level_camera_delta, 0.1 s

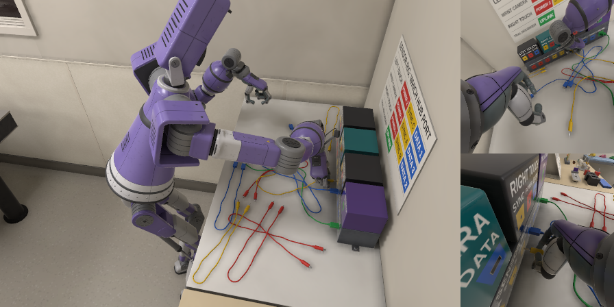R 355 1023 895, 44 90 0, -29 14 -95, 0, tips 17 37 105, 19 56 108, 7 45 63, -10 43 55. L 94 872 1208, 4 98 -17, -99 6 15, 14, tips 17 -26 107, 17 -68 108, 6 -43 74, -10 -40 66. Base. Camera 1041, -2 69 72, 100 3 0

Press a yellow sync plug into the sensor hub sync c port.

R504499499500500500501t504521486i505479483m500500500r500499501 L500500500500500500499t500500499m500500499r499500500 B500500500
